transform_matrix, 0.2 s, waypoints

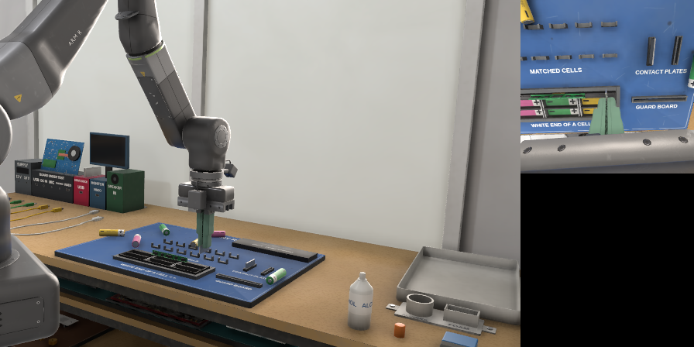R 526 88 74, 0 0 -100, 45 -89 0, 1. Base. Camera -28 -804 368, 61 78 -14, 79 -61 5
matrix: 0.893 0.450 0.002 0.526 0.450 -0.893 -0.002 0.088 0.001 0.003 -1.000 0.074; gripper: 0.001
base: 0.000 0.000 0.000

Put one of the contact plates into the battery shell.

matrix: 0.912 0.411 0.001 0.488 0.411 -0.912 -0.003 0.118 0.000 0.003 -1.000 0.066; gripper: 0.000
